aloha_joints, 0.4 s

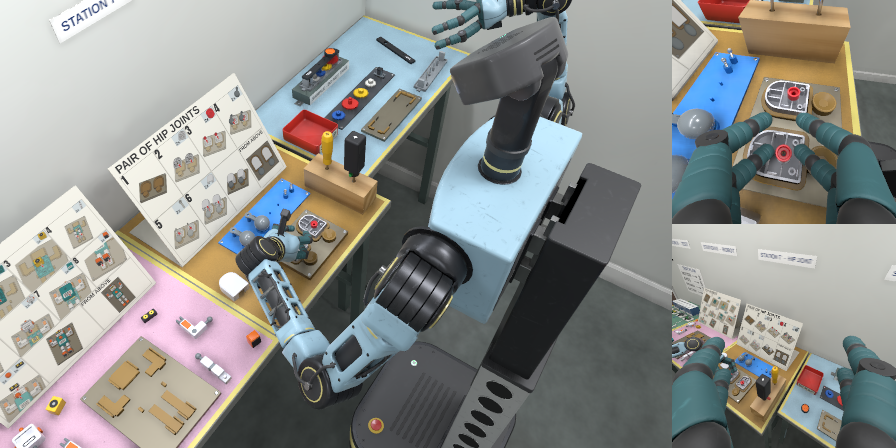R joints -3 52 75 141 -72 90 -89, 327 -329 520, 84 45 -29, 49 -87 7, 112, tips 19 -66 131, 19 66 131, -19 66 131, -19 -66 131. L joints 14 23 -29 95 68 -66 31, 461 31 59, 13 -75 -64, -99 -17 0, 22, tips 19 19 131, 19 -19 131, -19 -18 131, -19 18 131. Torso joints 751. Base. Camera -69 662 1155, 34 -52 -79, -84 -55 0
[0.248, 0.409, -0.507, 1.651, 1.192, -1.148, 0.540, 0.20, 0.019, 0.019, 0.131, 0.019, -0.019, 0.131, -0.019, -0.018, 0.131, -0.019, 0.018, 0.131, -0.045, 0.900, 1.308, 2.452, -1.253, 1.572, -1.551, 1.00, 0.019, -0.066, 0.131, 0.019, 0.066, 0.131, -0.019, 0.066, 0.131, -0.019, -0.066, 0.131, 0.751, 0.000, 0.000, 0.000]

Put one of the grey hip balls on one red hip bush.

[0.232, 0.414, -0.464, 1.732, 1.118, -1.108, 0.709, 0.38, 0.019, 0.032, 0.131, 0.019, -0.032, 0.131, -0.019, -0.032, 0.131, -0.019, 0.033, 0.131, -0.045, 0.900, 1.308, 2.452, -1.253, 1.572, -1.551, 1.00, 0.019, -0.066, 0.131, 0.019, 0.066, 0.131, -0.019, 0.066, 0.131, -0.019, -0.066, 0.131, 0.751, 0.000, 0.000, 0.000]
